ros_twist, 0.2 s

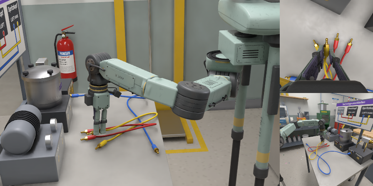R 701 80 909, 8 4 -100, 43 -90 0, 15. Base. Camera 589 1200 1503, -4 -92 -38, -100 5 -3

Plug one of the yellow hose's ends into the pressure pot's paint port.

twist: {linear: {x: 0.020, y: -0.018, z: 0.007}, angular: {x: 0.00, y: 0.00, z: -0.71}}
gripper: {position: 0.000}
cmd_vel: {linear: {x: 0.000, y: 0.000}, angular: {z: 0.00}}
